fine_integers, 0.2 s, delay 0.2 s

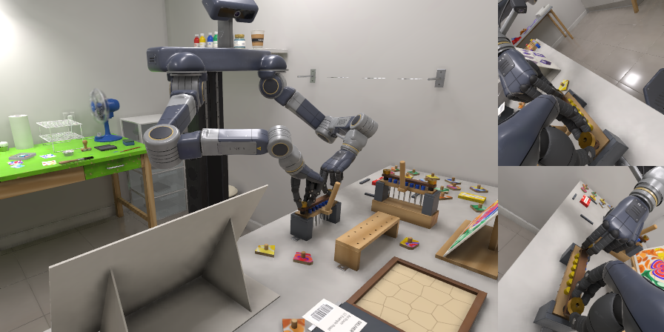R 470 -77 113, 0 0 -100, 15 99 0, 16, tips 13 31 124, 24 63 125, 6 61 125, -10 43 56, -22 42 51. L 471 70 113, 0 0 -100, 26 97 0, 17, tips 17 -29 125, 24 -61 126, 6 -60 125, -10 -43 56, -22 -42 51. Base. Camera 1007 -827 509, -69 66 -29, 70 72 -1
46977,-7710,11275,2433,31318,30,1634,1347,3052,12391,2430,6289,12519,557,6082,12466,-1010,4316,5579,-2180,4152,5103,47132,6989,11279,4122,31103,1,1655,1707,-2888,12478,2419,-6122,12584,623,-5965,12498,-1002,-4298,5596,-2214,-4207,5082,0,0,0

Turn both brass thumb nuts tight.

46969,-7718,11272,2446,31315,35,153,1947,4652,11891,2260,5419,12240,544,5429,12189,-1023,4346,5554,-2124,4107,5159,47049,6966,11328,5299,30924,11,193,1218,-4709,11935,2179,-4937,12233,688,-5682,12398,-1013,-4313,5587,-2178,-4216,5085,10,16,4
